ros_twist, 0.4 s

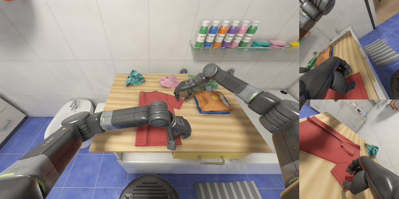R 565 -200 873, 0 1 -100, 20 98 1, 26, tips 15 26 124, 21 67 125, 4 68 125, -13 69 122, -27 70 109. L 317 -137 871, 0 0 -100, -18 98 0, 27, tips 15 -26 125, 21 -68 125, 4 -68 125, -12 -68 122, -27 -71 109. Base. Head 0 45. Camera 97 -2 1374, 67 0 -74, 0 -100 0

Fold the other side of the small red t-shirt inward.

right_twist: {linear: {x: -0.015, y: -0.006, z: -0.025}, angular: {x: -0.02, y: 0.00, z: -0.06}}
right_gripper: {position: 0.027}
right_thumb: {thumb_x: 0.000, thumb_y: 0.000, thumb_z: 0.000}
right_index: {index_x: 0.000, index_y: 0.000, index_z: 0.000}
right_middle: {middle_x: 0.000, middle_y: 0.000, middle_z: 0.000}
right_ring: {ring_x: 0.000, ring_y: 0.000, ring_z: 0.000}
right_little: {little_x: 0.000, little_y: 0.000, little_z: 0.000}
left_twist: {linear: {x: -0.004, y: -0.016, z: -0.014}, angular: {x: 0.00, y: -0.02, z: -0.15}}
left_gripper: {position: 0.027}
left_thumb: {thumb_x: 0.000, thumb_y: 0.000, thumb_z: 0.000}
left_index: {index_x: 0.000, index_y: 0.000, index_z: 0.000}
left_middle: {middle_x: 0.000, middle_y: 0.000, middle_z: 0.000}
left_ring: {ring_x: 0.000, ring_y: 0.000, ring_z: 0.000}
left_little: {little_x: 0.000, little_y: 0.000, little_z: 0.000}
cmd_vel: {linear: {x: 0.000, y: 0.000}, angular: {z: 0.000}}
head: {pan: 0.00, tilt: 0.00}
